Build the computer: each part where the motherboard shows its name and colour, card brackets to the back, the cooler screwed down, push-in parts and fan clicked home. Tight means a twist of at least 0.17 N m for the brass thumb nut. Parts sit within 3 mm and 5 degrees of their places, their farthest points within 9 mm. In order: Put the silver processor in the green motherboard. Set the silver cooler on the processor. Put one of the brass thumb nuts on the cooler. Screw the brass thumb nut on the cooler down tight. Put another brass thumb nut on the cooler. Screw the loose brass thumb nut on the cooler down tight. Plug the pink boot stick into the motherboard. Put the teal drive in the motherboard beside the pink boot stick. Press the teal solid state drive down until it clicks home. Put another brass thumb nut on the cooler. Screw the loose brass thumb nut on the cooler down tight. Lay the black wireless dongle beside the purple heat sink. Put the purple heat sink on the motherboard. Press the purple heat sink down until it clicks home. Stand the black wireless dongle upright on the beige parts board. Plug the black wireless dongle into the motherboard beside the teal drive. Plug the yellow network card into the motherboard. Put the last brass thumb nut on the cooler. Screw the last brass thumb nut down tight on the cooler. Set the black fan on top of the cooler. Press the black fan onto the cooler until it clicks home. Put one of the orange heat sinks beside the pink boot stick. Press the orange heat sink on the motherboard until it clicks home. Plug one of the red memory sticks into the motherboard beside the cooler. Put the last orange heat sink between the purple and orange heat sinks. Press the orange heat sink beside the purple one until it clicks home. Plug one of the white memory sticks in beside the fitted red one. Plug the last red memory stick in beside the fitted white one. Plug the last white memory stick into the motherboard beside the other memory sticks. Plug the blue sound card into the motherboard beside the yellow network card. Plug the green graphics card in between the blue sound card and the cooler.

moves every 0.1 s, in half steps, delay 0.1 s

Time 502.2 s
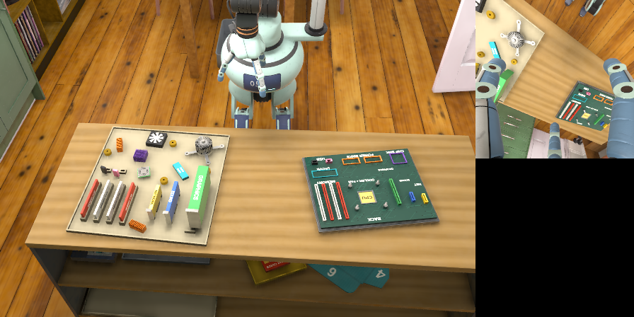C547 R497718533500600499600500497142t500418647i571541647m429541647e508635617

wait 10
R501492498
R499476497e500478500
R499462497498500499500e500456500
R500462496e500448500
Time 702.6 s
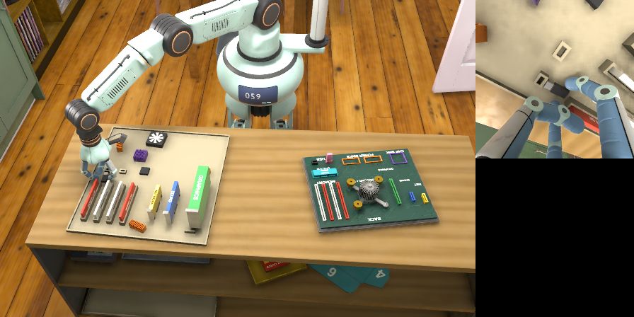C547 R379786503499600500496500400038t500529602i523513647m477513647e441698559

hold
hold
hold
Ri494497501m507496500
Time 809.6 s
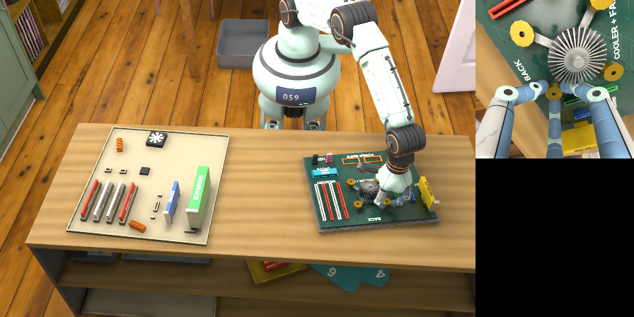C547 R595779464500600500574500567019t500482646i514508647m484509646e569679538

R501500498500522500500
R501498498500540500500
R500498500500550500500t500517491i475489484m522485485
R500498500500552500500t500518490i474489483m522484484
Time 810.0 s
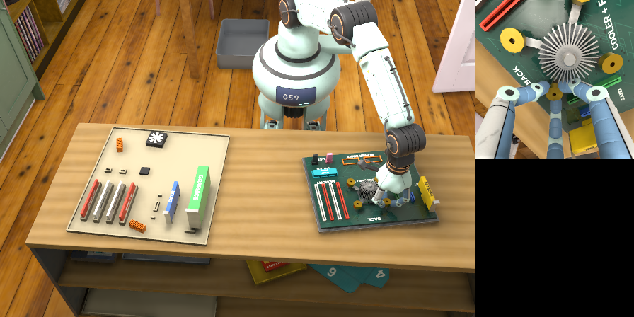C547 R595779463501600500586500550017t500483645i515506646m486510646e569679538

R500498500500552500500
R500498500500552500500i473490483m522483484
R500498500500552500500t500519489i472489481m523482482
R500498500500548500500t500520488i470489480m524481481
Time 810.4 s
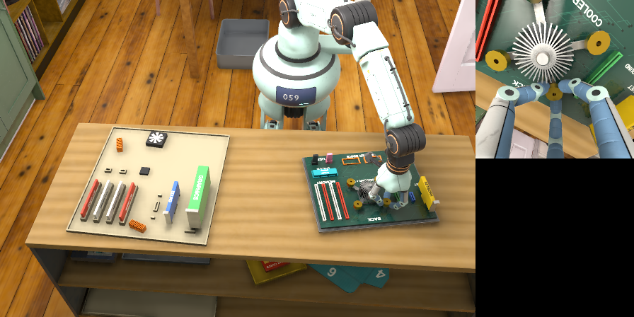C547 R595779463501600500599499513017t500483645i515506646m486510646e569679538

R500498500500530500500
hold
R500498500500502500500
hold
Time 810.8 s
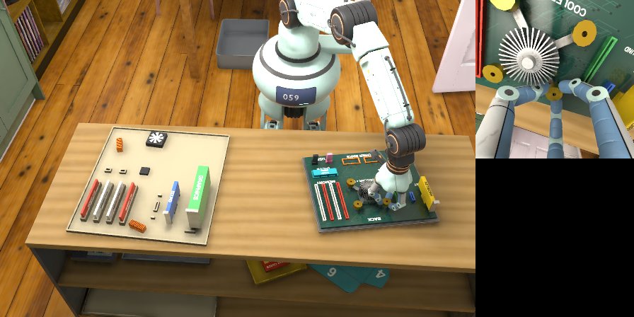C547 R595779463501600500600499495017t500483645i514507646m487511645e569679538

Rt500516492i477490486m519486487
R500498500500498500500t500505498i492497497m506494497
R500498500500488500500t500499500i501500500m499500500
R500498500500454500500t500497500i502502500m497501500
R500500500500420500500t500495500i503503500m496502500
R500500500498404499500t500493500i507505499m494503500
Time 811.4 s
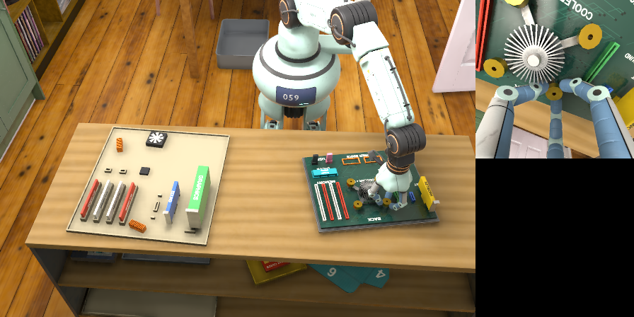C547 R595779463501600500599499512021t500481646i517508647m485511646e569679538

R500500500498406499500t500493501i506504500m494502501
R500500500500442500500t500497501i504503500m495500501
hold
hold
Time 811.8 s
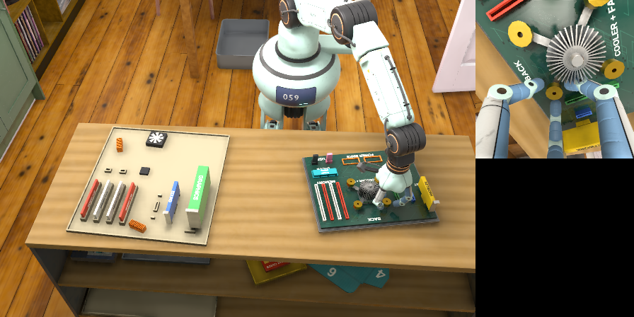C547 R595779463501600500575500566035t500474646i522512646m479514647e569679538

hold
hold
Rt500505500i496498500m505497500
hold
Rt500505500i496498500m505497500
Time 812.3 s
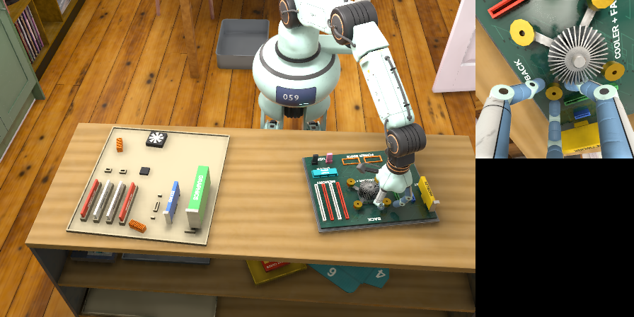C547 R595779463501600500574500567031t500477647i521512646m479512647e569679538

Rt500505500i496498500m505497500
Rt500505500i496498500m505497500
Rt500503500i496498500m505497500
Rt500500499i496498500m501500499
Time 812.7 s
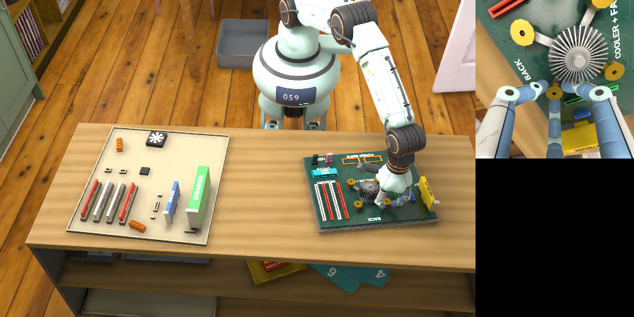C547 R595779463501600500574500567021t500481647i517509647m484509648e569679538

Rt500506498i495498498m507496497
Rt500515493i485492491m518489489
Rt500523489i476487484m527484482
R499500502500504500500t500518491i481489488m522486486
R499500502500522500500
R499500502500540500500t500519490i481488487m522485485
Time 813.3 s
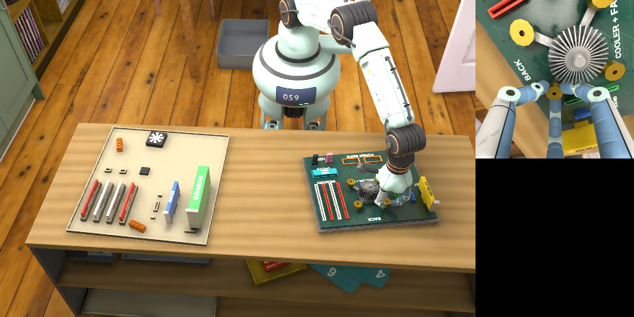C547 R595779463501600500575500566017t500483647i514509646m486509647e569679538

R499500502500550500500t500521489i478487485m524483483
R499500502502552501500t500523487i474487482m525480480
R499498504502554501500t500524486i472487481m525478479
R499498504502554501500m523477480
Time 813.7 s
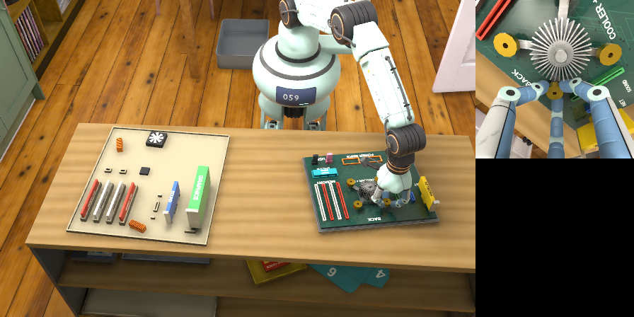C547 R595779463501600499593500538017t500483647i516506646m489511646e569679538

R499498504500554500500i471488481
R499498504500552500500
R499498504500534500500i470489481m522475480
hold
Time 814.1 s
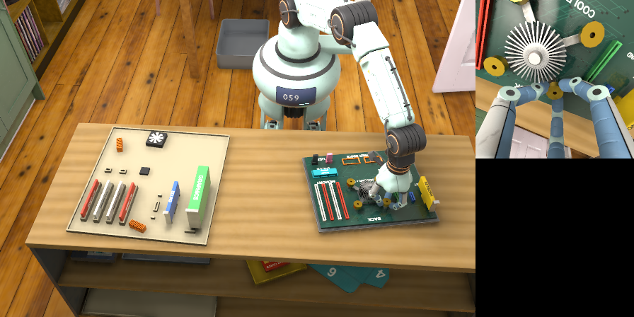C547 R595779463501600499600499500017t500483647i517505646m489512646e569679538

Ri469491480
Ri468491480m521475480
Rt500518491i475493486m519486486
R500496506t500506497i491497496m508497496
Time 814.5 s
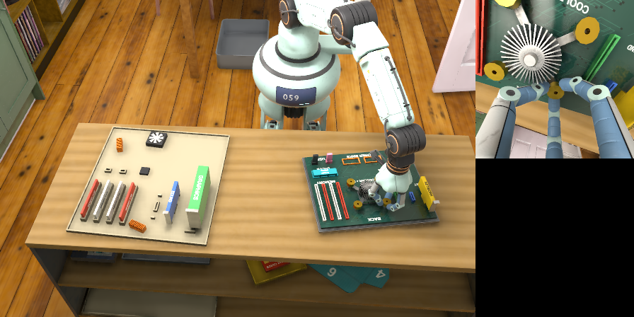C547 R595779463501600499600499496017t500484646i517506646m487506646e569679538

R500494506t500498500i501500500m500504500
R502486507t500496500i502501500m499505500
R502476505t500495500i504502500m498505500
R499458502t500492500i506505500m494506499
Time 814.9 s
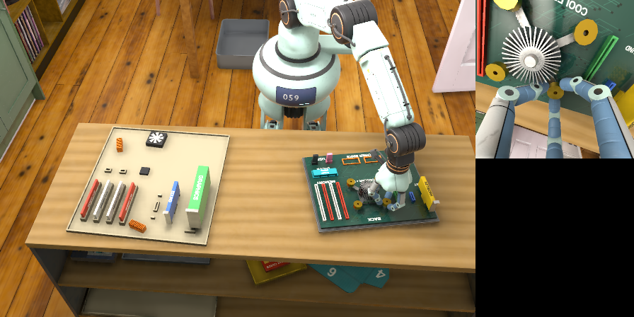C547 R595778463501600499600499495022t500481647i518506646m484509647e569678538

R496444500t500494500i504505500m493504500
R482444508i502504500m494501500
R464456516i500503500
R438472527
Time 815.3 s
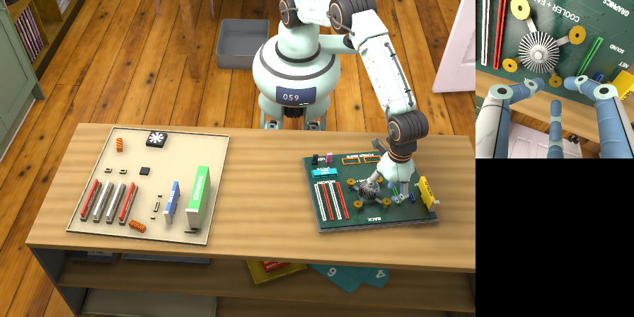C547 R593767464501600499600499495035t500474646i523511646m479514647e567672541

R415486535502502501500
R402494541
R399498544502504501500
R396498545
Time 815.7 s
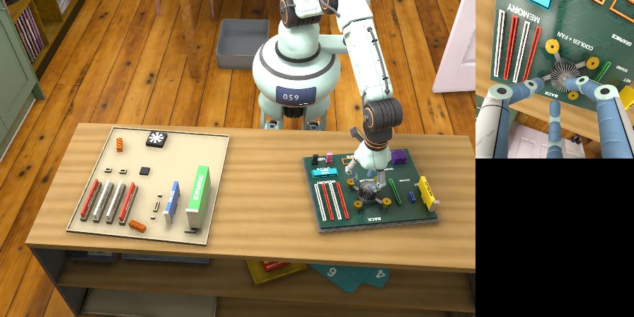C547 R576763471501600499600499494036t500474646i523513646m478513647e558660546

R398498546500502500500
R396500545500502500500
R398500546502504501500
R399500544
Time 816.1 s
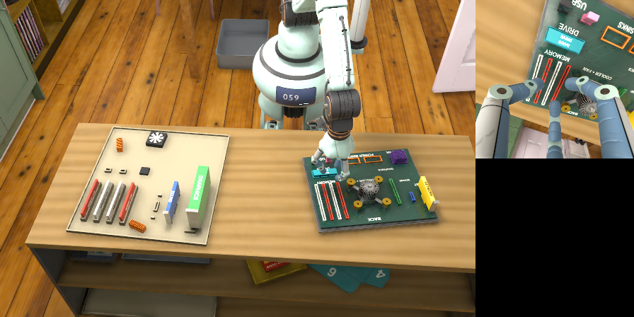C547 R554763481501600499600499492036t500474646i523513646m478513647e547651553

R400500542501502503500
R401498543499502502500
R401498545500504500500
R399500544
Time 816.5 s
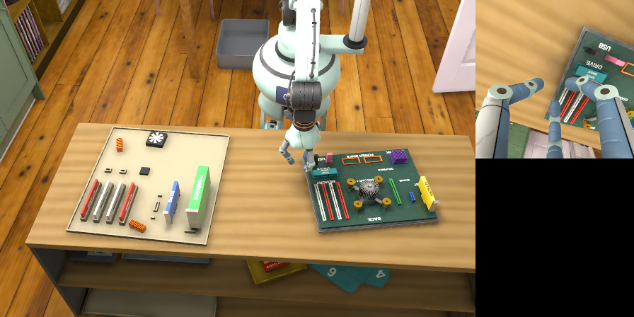C547 R531763491501600499599499490036t500474646i523513646m478513647e537645558

R397500543501502503500
R397500543501502503500
R399500544
R399500544500504500500
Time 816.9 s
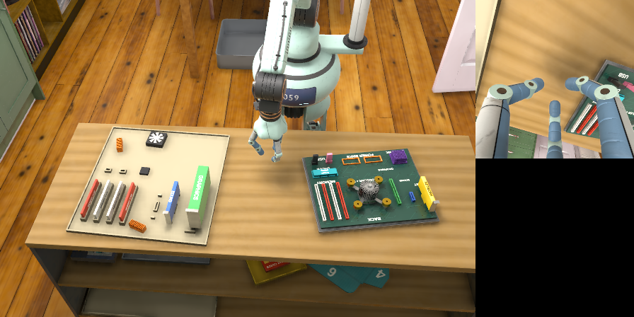C547 R509763501501600499599499488036t500474646i523513646m478513647e527643563

R401498543
R400498542501502503500
R400500542501504503500
R399502544
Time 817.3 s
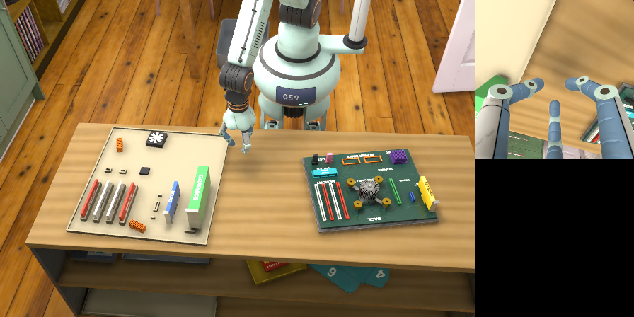C547 R487763511501600499599499486036t500474646i523513646m478513647e518642568

R399500544499502502500
R397500543499502502500
R397500543500504500500
R400500542
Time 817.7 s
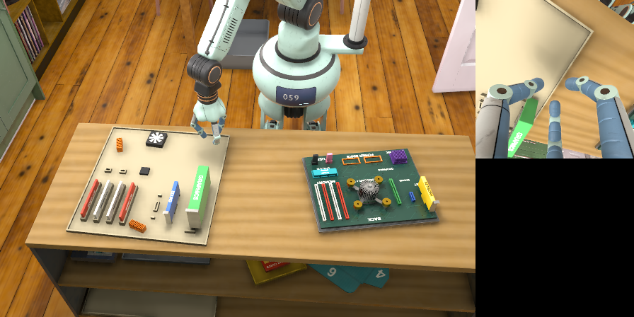C547 R464763521500600499599500484036t500474646i523513646m478513647e507644571

R397500543501502503500
R396500545501502503500
R399500544
R401502543499504502500
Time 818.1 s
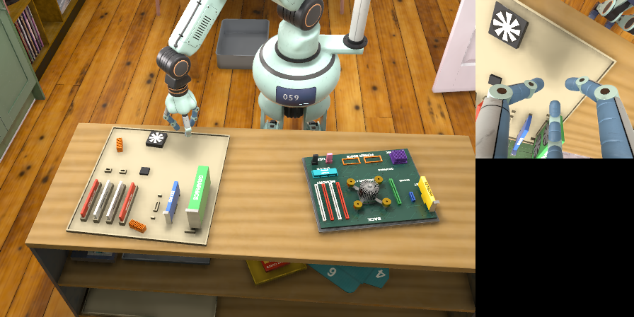C547 R442763530500600499598500482036t500474646i523513646m478513647e496648575

R408506537
R426522529
R443542525502502501500
R464558516
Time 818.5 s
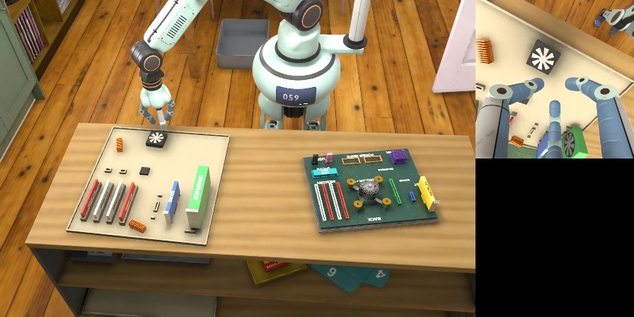C547 R423765539500600499598500480036t500474646i523513646m478513647e485655578

R482564508499502502500
R492550503
R499532502
R500514500
